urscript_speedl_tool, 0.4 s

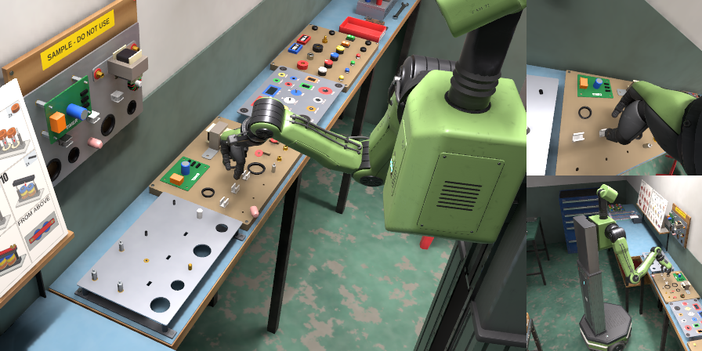R 2 945 1170, 0 100 -7, -51 6 86, 14, tips 15 26 124, 15 67 125, 6 44 74, -10 40 66. Base. Camera 1011, 5 63 77, 100 -8 0

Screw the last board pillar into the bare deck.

speedl(in_tool([0.000, 0.000, 0.000, 0.00, 0.00, 0.00]), a=5)
rq_move(217)
set_thumb([0.000, 0.000, 0.000])
set_index([0.000, 0.000, 0.000])
set_middle([0.000, 0.000, 0.000])
set_ring([0.000, 0.000, 0.000])
set_base([0.000, 0.000, -0.309])
